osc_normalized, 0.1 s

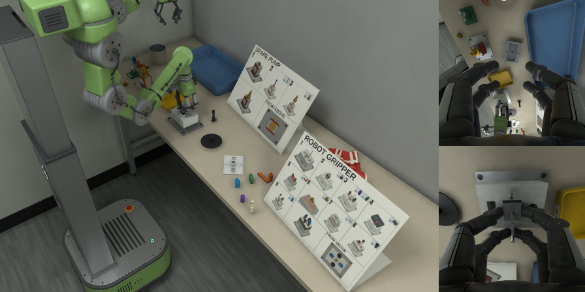R 450 -50 80, 2 0 -100, 0 100 0, 23, tips 18 -18 147, 18 20 147, -18 5 143, -18 -7 143. L 586 288 321, 0 0 -100, 97 -26 0, 40, tips 18 28 146, 18 -28 146, -18 -28 146, -18 28 147. Base. Camera -256 -1252 1124, 43 60 -68, 81 -59 -1

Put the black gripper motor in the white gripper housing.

[0.000, 0.000, 0.000, 0.000, 0.000, 0.000, 0.88, 0.000, -0.040, 0.020, 0.000, 0.058, 0.026, 0.000, 0.013, 0.011, 0.000, -0.015, 0.005, 0.000, 0.000, 0.000, 0.000, 0.000, 0.000, 0.37, 0.000, 0.000, 0.000, 0.000, 0.000, 0.000, 0.000, 0.000, 0.000, 0.000, 0.000, 0.000, 0.000, 0.000, 0.000]
